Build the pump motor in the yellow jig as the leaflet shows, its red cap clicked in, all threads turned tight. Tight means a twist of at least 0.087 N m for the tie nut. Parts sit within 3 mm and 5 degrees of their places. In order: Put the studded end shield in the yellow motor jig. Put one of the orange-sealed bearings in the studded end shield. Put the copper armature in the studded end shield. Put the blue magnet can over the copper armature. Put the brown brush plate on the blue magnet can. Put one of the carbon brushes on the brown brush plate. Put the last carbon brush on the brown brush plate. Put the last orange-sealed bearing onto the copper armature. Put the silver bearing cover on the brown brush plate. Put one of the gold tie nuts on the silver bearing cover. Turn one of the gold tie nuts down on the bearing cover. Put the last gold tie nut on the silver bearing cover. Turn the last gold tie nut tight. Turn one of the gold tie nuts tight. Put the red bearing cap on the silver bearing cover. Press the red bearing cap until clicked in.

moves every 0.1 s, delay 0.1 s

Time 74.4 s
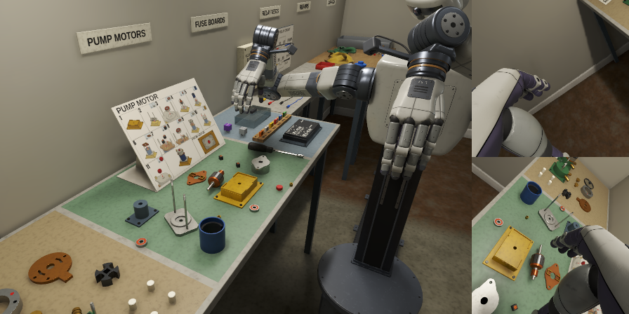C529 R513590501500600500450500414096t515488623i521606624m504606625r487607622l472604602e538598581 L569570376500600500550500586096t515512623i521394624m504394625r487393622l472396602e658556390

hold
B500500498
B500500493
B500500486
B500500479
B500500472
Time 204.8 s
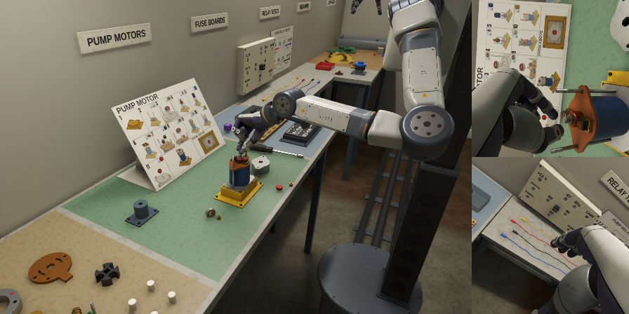C529 R648531648500600500414500551096t515488623i521606624m504606625r487607622l472604602e727538622 L503614469448584482535501406000t515465624i516444625m506456574r490460566l479461559e599573405

Lt500496500i500504500
Li500502500
Lt501494498i501506498r500500499
Lt501489496i502511496m501500497r500500497l500499498
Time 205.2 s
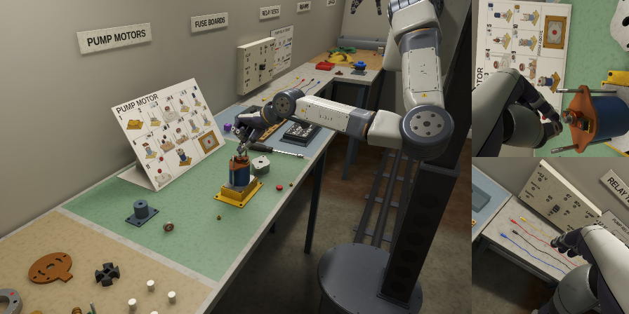C529 R648531648500600500414500551096t515488623i521606624m504606625r487607622l472604602e727538622 L502614469448584482535501406000t515460625i516447626m506456574r490460566l479461559e599573405

Lt501491498i501507498l501500497
Lt500495499i500501500m500500497r500500497l501500497
Li500499500m500500499r500499499l500500499
Lm500500501r500499501l500500501
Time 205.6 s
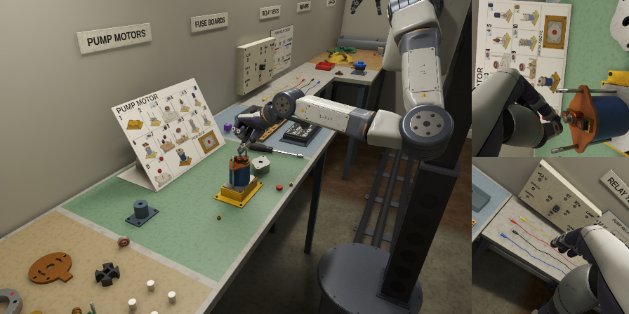C529 R648531648500600500414500551096t515488623i521606624m504606625r487607622l472604602e727538622 L502614469448584482535501406000t515461625i517450625m507456571r490460563l479461557e599573405

Lt501494498i501503499m500500501
Lt500497499i500499500m500500501
Lm500500501r500500501l500500501
Lm500500502r500501502l500500501
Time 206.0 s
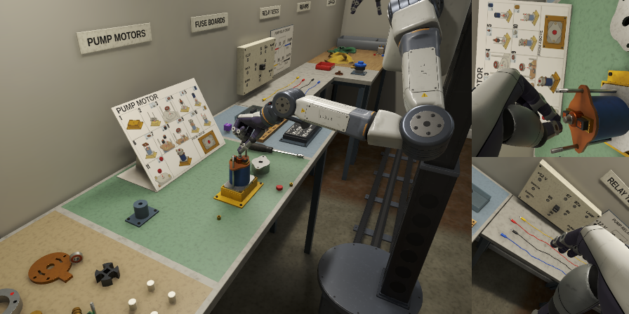C529 R648531648500600500414500551096t515488623i521606624m504606625r487607622l472604602e727538622 L502614469448584482535501406000t514461625i517450625m506456572r490459564l479461558e599573405

Ll500500501
Ll500500501
hold
hold
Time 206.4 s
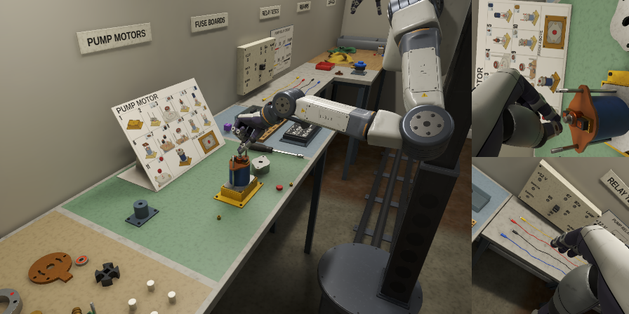C529 R648531648500600500414500551096t515488623i521606624m504606625r487607622l472604602e727538622 L502614469448584482535501406000t514461625i517450625m506456573r490460566l479461559e599573405

hold
hold
hold
Lt500497499
hold
hold
hold
hold
Li500499500
hold
hold
Li500498500
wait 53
Li500499500
hold
hold
Li500498500
hold
hold
hold
hold
hold
hold
hold
hold
hold
hold
hold
hold
hold
hold
hold
hold
hold
Lt500497499
hold
hold
hold
hold
hold
hold
hold
hold
hold
hold
hold
hold
hold
hold
hold
hold
hold
hold
hold
hold
hold
hold
L500487500
L499475497500499500500
L494466486499495501500
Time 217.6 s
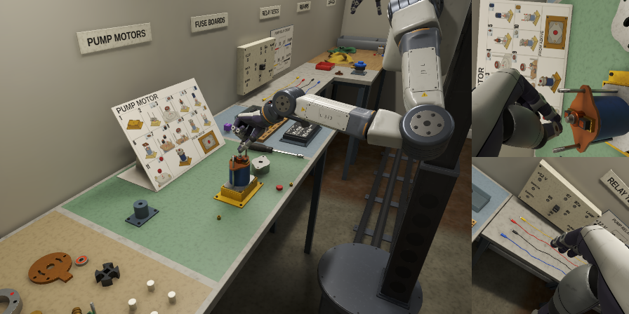C529 R648531648500600500414500551096t515488623i521606624m504606625r487607622l472604602e727538622 L502612468448584482535501406000t514461625i518450625m506456574r490460566l478461559e599572405

L490469471499490502500
L485474458499486503500
L483479451499484503500
L482482448498483503500
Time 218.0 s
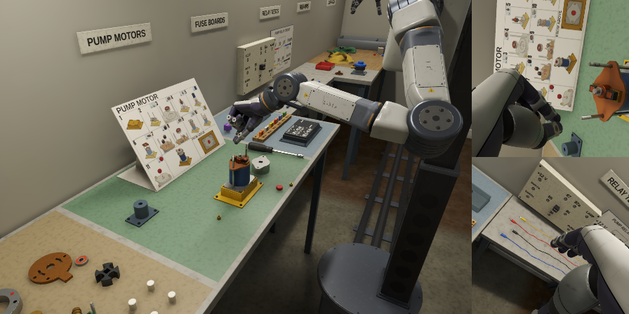C529 R648531648500600500414500551096t515488623i521606624m504606625r487607622l472604602e727538622 L498600457449582475547502411000t514461625i518450625m506456574r490460566l478461559e599569402

L481483448498483504500
L481483448498483504500
L481483448498483504500
L481482448497482503500
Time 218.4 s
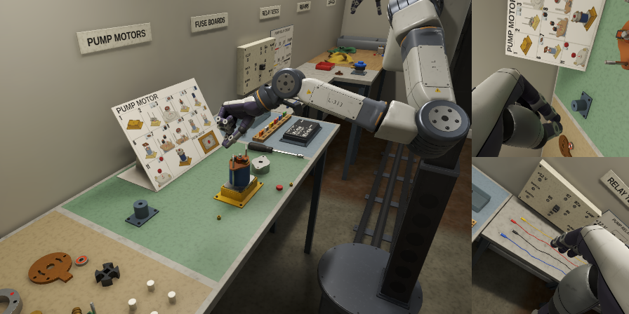C529 R648531648500600500414500551096t515488623i521606624m504606625r487607622l472604602e727538622 L491594437452579462565503424000t514461625i518450625m506456574r490460566l478461559e601569401

L481482448497482503500
L480482448498483504500
L481483448498483504500
L480483448497483503500
